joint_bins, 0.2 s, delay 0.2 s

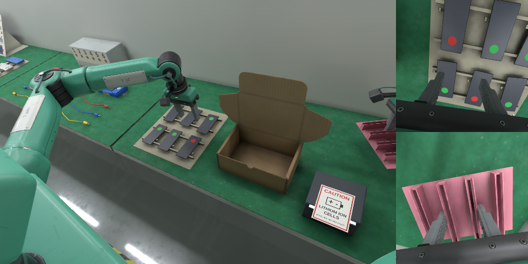R joints 95 24 -98 39 -83 90 -112, 810 -325 896, 0 -1 -100, 80 60 0, 51. L joints 95 51 -94 101 -88 84 -124, 616 266 890, 9 -6 -99, -10 99 -7, 61. Torso joints 515. Base. Camera 159 -241 1449, 50 52 -69, 60 -78 -16

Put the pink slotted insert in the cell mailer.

136 149 125 179 129 126 124 111 125 113 126 107 130 133 124 142 129 128 128 128
